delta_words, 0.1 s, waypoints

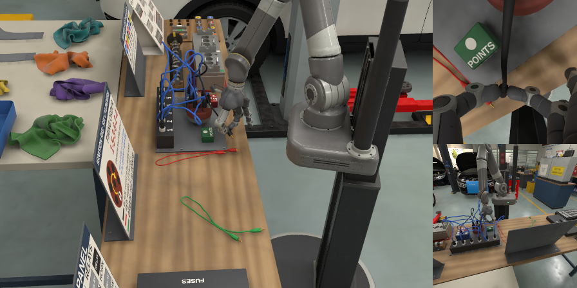R 82 1127 1609, -10 99 -10, 61 14 78, 9, tips 0 -19 158, 30 102 173, 0 13 160, -30 106 171. Base. Camera 1171, 2 60 80, 100 -3 0

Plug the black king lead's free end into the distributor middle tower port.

R right 2 up 6 near 1 tipaway 0 close 9t500516490i500495503m500476484r500492504 B500500500
